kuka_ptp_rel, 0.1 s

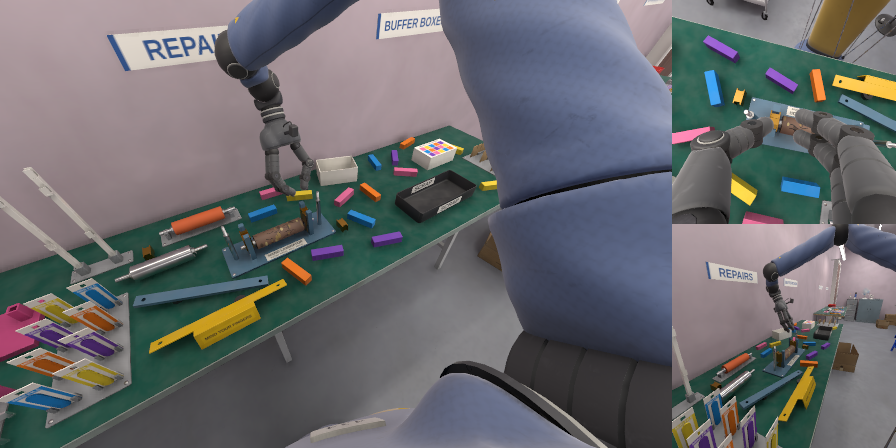R joints 125 13 -138 91 -73 57 39, 716 -139 938, -47 -9 -88, -32 95 7, 27, tips 0 -26 177, 15 24 178, -15 24 178. Torso joints 551. Base. Camera 132 -33 1370, 66 -26 -71, -36 -93 0

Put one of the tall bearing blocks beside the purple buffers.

PTP_REL {A1 -1.00, A2 0.44, A3 0.05, A4 -0.02, A5 0.15, A6 -0.84, A7 0.96}
GRIP(27.2)
